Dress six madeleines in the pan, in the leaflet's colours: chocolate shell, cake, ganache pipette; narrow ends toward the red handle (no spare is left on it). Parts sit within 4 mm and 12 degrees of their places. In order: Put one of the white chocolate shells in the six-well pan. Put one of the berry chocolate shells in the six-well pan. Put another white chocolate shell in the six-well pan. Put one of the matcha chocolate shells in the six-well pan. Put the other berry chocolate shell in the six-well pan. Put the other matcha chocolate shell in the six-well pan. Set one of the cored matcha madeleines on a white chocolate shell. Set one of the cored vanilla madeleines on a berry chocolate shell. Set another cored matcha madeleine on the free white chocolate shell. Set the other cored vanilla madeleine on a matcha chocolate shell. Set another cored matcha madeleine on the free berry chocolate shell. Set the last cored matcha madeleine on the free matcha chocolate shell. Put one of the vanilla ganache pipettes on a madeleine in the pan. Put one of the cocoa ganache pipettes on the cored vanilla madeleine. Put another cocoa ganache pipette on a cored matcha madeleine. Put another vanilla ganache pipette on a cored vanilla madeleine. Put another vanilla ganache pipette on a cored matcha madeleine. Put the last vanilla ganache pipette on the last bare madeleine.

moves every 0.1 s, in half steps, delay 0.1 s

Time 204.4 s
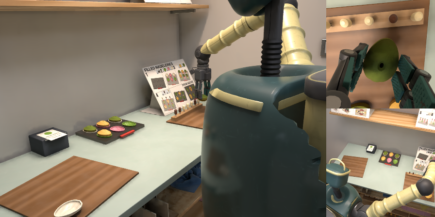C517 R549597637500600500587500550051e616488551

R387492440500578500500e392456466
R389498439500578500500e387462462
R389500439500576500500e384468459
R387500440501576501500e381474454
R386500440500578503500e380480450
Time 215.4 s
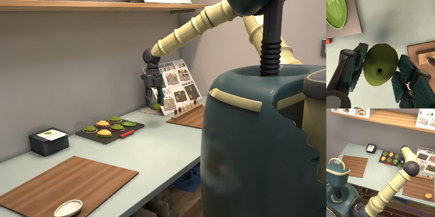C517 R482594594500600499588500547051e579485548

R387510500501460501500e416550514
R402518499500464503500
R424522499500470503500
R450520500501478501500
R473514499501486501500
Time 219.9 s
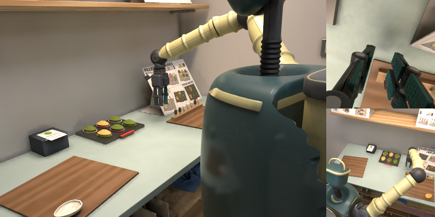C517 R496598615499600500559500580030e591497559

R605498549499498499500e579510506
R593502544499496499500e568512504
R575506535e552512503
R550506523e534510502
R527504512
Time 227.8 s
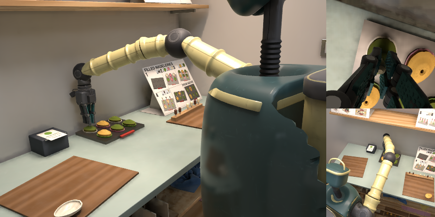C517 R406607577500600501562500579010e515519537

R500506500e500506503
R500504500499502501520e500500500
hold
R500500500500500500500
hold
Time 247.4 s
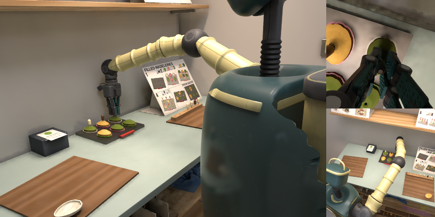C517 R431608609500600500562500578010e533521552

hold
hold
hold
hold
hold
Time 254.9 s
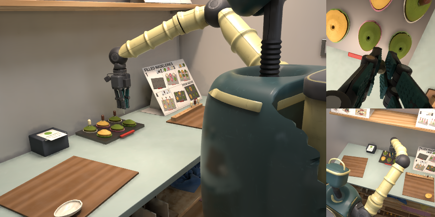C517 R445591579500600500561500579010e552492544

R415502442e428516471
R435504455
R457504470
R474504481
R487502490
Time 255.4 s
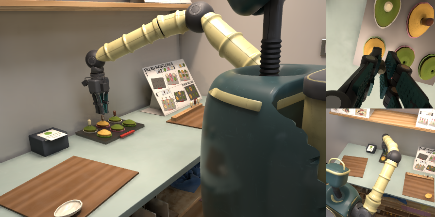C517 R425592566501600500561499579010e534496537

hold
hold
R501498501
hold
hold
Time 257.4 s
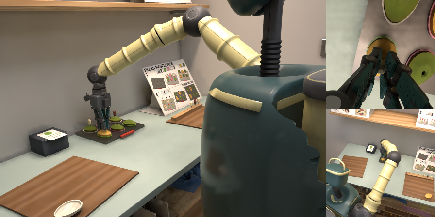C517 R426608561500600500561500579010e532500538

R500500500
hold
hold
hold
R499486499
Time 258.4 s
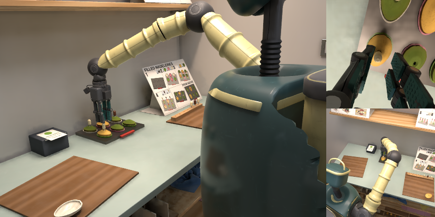C517 R427600562500600500562500579030e535496537

R581482563e573484530
R590490568e579486533
R594494572500498500500e580490534
R594500572e579494530
R595500574e579498530
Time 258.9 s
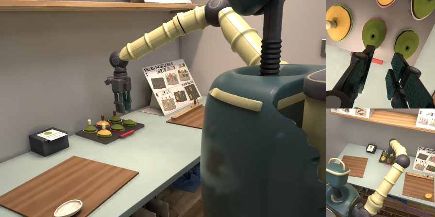C517 R451595580500600500561500579030e555491545

R595498571e579500528
R595498571e576504525
R593500571e574506523
R594500572501498499500e573508522
R593498571
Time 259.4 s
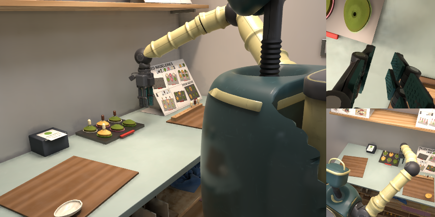C517 R475595598500600500561500579030e577492553

R595498571
R593498571500498500500e568516518
R594500572e568520518
R594500572e564520514
R594498570e560520512
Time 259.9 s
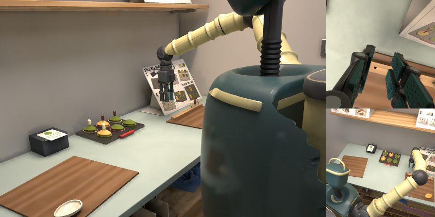C517 R504595620499600500559501581030e597496558

R594498569e557520513
R591502570501498499500e550522511
R587510565e544526511
R572516555e536526512
R556518542
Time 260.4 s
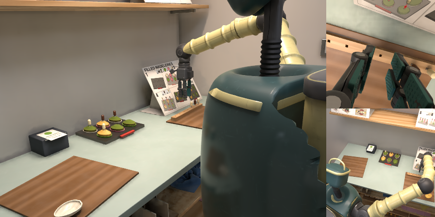C517 R526596638499600500558500581030e612502562

R536516526
R522512515
hold
R501500501
hold
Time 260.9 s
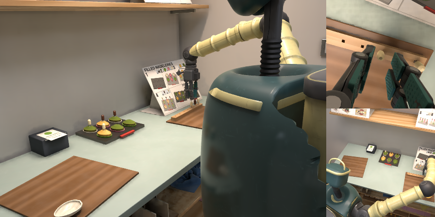C517 R536600645500600500559500581030e617506563

hold
R499498499500498500500
hold
R499504499
R499516499
R499528499
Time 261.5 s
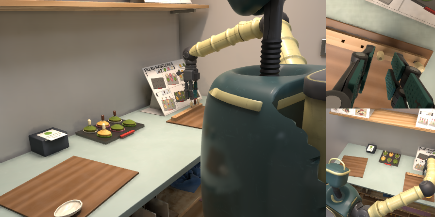C517 R536601645500600500558500582030e616506563

R499540499
R499542499
R500532500e499516510
R500520500e502514507
R500510497
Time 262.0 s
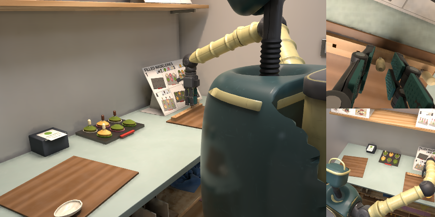C517 R536610645500600500558500582030e615509565

R500504497
R499500499
R499500499500500500478
hold
hold
hold
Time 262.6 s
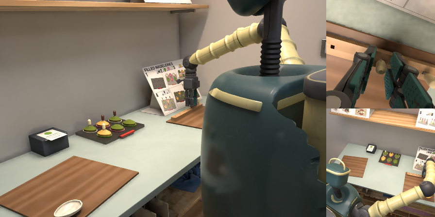C517 R536611645500600500558500582016e615510566

hold
R500500500
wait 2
R499484499
R499466499
R496440496
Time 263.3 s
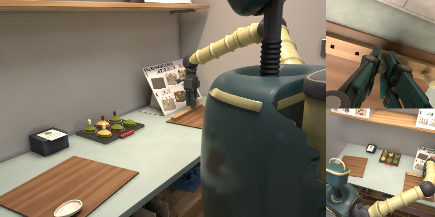C517 R536611645500600500558500582010e615510566

R490424490
R464426477e487468485
R437442459499502499500e470472488
R412464444e452470487
R399482435e440474488
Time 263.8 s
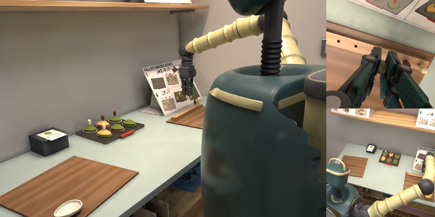C517 R528593640500600500558500581010e613502562

R391492429500502500500e433478489
R391498429e430480489
R393500432e430484489
R393500429e426486488
R395500431500502500500e426488485
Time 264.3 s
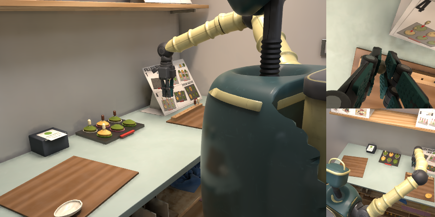C517 R500591622500600500559500580010e594496558

R395500431e423490482
R393500432e420496482
R392500431e420498480
R393500432500502503500e419498478
R392500431e416502476
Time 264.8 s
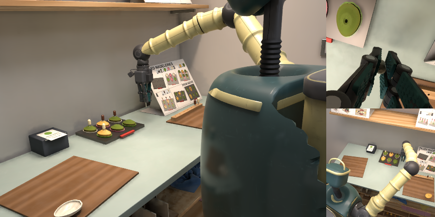C517 R471591603501600500560499580010e572494553

R395500431500502500500e417506474
R398500434
R411502443
R429502455500502503500
R454504470
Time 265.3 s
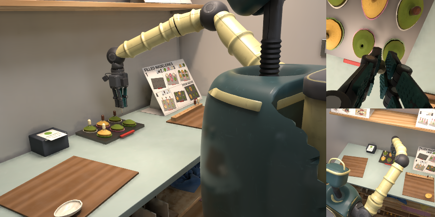C517 R443591585501600500561499579010e549495545

R474504481
R487502490
hold
hold
hold
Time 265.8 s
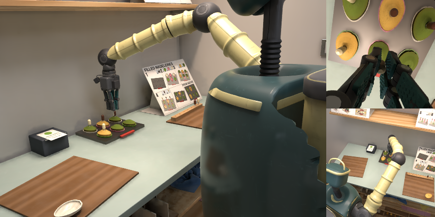C517 R435592580500600500562500578010e543496543

hold
R507512493e507502507
R515526487e512502508
R517536485
R511538486
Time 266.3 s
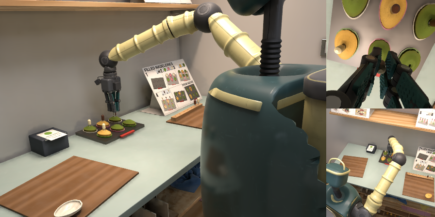C517 R437595579500600500562500579010e544496544

R507534490
R503526497
R501520499
R499518499
R499520499
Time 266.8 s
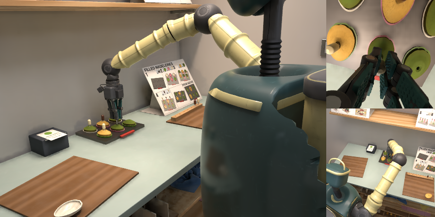C517 R439603577500600500562500578010e544498544

R500520500
R500516500
R500512500
hold
R500504500500500500520
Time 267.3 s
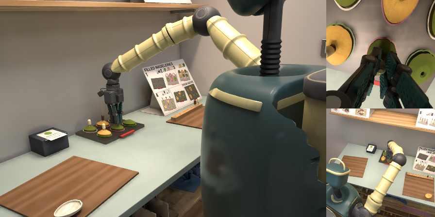C517 R439608577500600500562500578010e543500545

hold
hold
hold
hold
hold
R500486500e506498503
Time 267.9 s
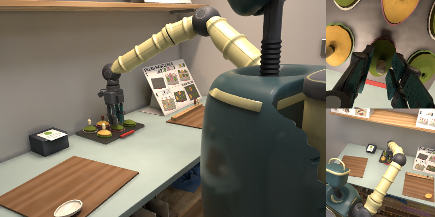C517 R439609577500600500562500578031e542500545

R501470499e508492500
R504454501e513484495
R510446507e518480495
R533452526e537480505
R561468546e554484515
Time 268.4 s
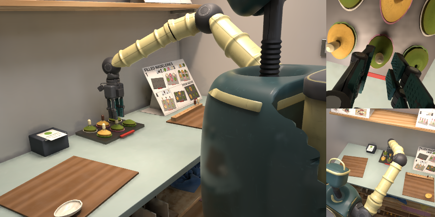C517 R440600578500600500562500578031e546497545

R581482563e567490525
R590490568500498500500e574494529
R594496569e576498530
R594498572e573502528
R595498574e573506525
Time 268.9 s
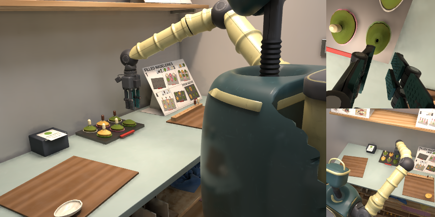C517 R461595594499600500561500579031e564494551

R594500572e570508522
R594498572500498497500e568510521
R594498572e567512519
R593500571
R594500572500498500500
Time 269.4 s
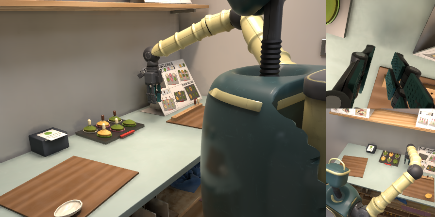C517 R487595615500600500560500580031e584496558

R594498572e563516515
R593498571e560520515
R594500572e557522513
R594500572501498499500e553522511
R593498571e547522511
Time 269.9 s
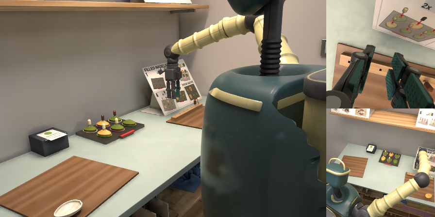C517 R511595633500600499560501580031e601502562

R594498572e544524511
R593502571e540528510
R587506565501498499500e533530512
R572514555
R556518542
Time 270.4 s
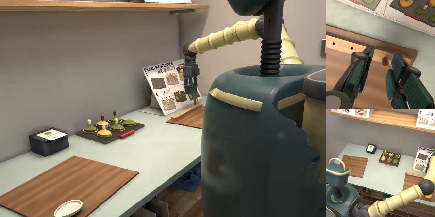C517 R536595653500600500559501581031e613509565

R536516529
R520512516
R509506505
hold
hold
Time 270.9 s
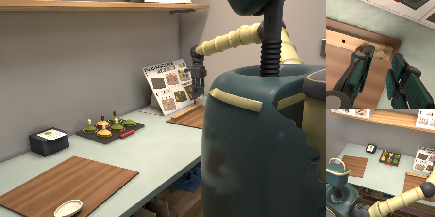C517 R548600662500600500558500581031e616513567

hold
hold
hold
R499510499
R499522499
R499536499
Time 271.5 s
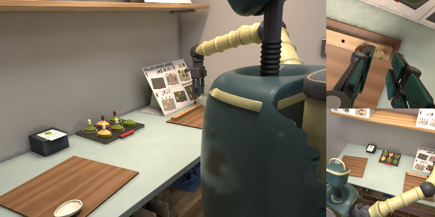C517 R548600662500600500558500581031e616513567

R500542500
R501536499
R500524497e506514505
R497514497
R499508499
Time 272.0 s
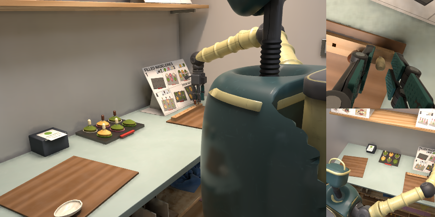C517 R548610662500600500558500581031e615517569

hold
hold
R500498500500500500478
hold
R499500499
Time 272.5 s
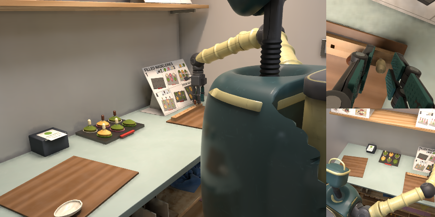C517 R548611662500600500558500581028e615518569

hold
hold
R499498499500500500497
hold
hold
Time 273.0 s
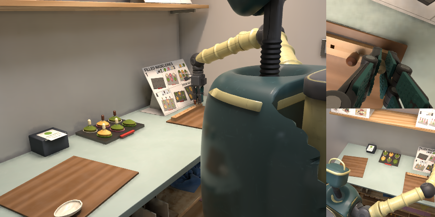C517 R548611662500600500558500581010e615518569

R499484499
R499466499
R497440497
R490424490
R464428474e492466485
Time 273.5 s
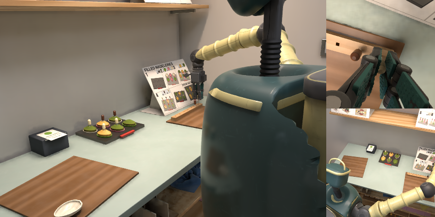C517 R548604662500600500558500581010e615515568

R437442457e480466486
R414464443e466466487
R398480434500502500500e454470487
R392492431e447474489
R395498431e446478490
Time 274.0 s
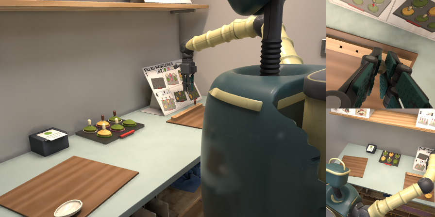C517 R530591650500600500559500581010e609505564

R393500429e440478490
R393500429499502501500e439482489
R393498429e435484488
R395500431500502500500e432486485
R395500431e429488485
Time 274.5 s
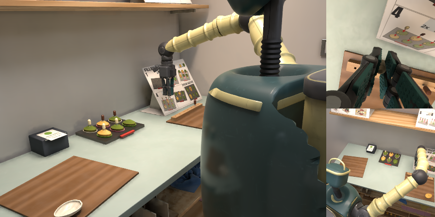C517 R500591631500600500560500580010e592500560

R393500429e427490484
R393498429e426494482
R395498431499502501500e424496481
R396500432e424498478
R398502434e424504478
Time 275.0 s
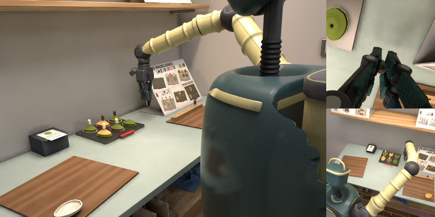C517 R471591612501600500561500579010e571497555

R412502442501502501500e433504478
R429504452
R454504467
R473504482
R487502493
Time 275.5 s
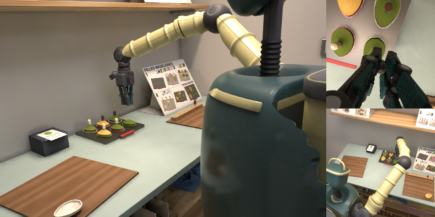C517 R450592597500600500562499579010e554498550

hold
hold
R501498499
R501500499
R508510491
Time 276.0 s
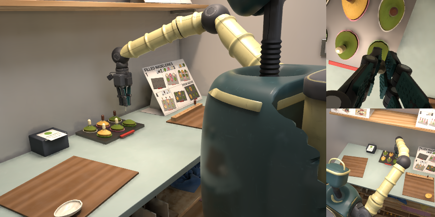C517 R448592597500600500562500579010e552498549

R515524484
R516534483
R514538485
R507534490e505510510
R501526496
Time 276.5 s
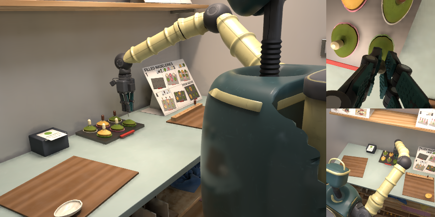C517 R452600593500600501562500579010e554497550

R501520499
R501518499
R499518499
R499520499
R500518500
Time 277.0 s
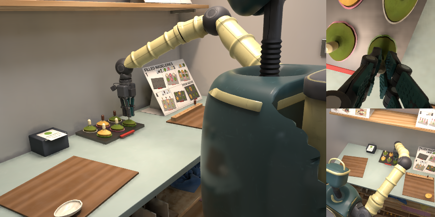C517 R452606593500600500562500579010e554500551

R500512500
R500506500
R500502500500500500520
hold
hold
